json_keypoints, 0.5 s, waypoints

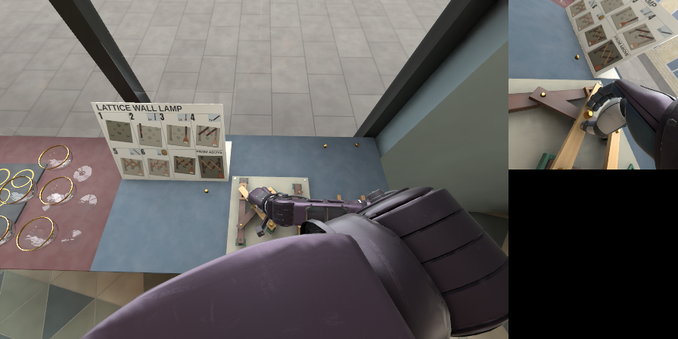R 300 -114 61, 0 0 -100, 96 28 0, 26, tips 13 20 105, 20 59 105, 6 59 105, -8 34 50, -19 34 45. Base. Head -22 63. Camera 108 -27 749, 42 -17 -89, -38 -92 0
{"arm": {"points": [299.8, -114.2, 180.7, 277.8, -120.3, 60.7, 322.2, -107.5, 60.8], "thumb": [12.7, 20.0, 104.5], "index": [20.1, 58.9, 105.2], "middle": [5.6, 58.6, 104.7], "ring": [-8.4, 34.0, 50.1], "little": [-18.6, 34.0, 45.1]}, "base": [0.0, 0.0, 0.000], "head": [-0.390, 1.098]}

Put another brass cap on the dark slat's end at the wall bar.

{"arm": {"points": [298.0, -111.6, 202.8, 280.1, -116.3, 81.8, 327.0, -103.7, 84.1], "thumb": [12.8, 18.6, 104.5], "index": [20.1, 60.0, 105.2], "middle": [5.6, 59.7, 104.7], "ring": [-8.3, 33.7, 55.7], "little": [-17.6, 33.1, 49.4]}}
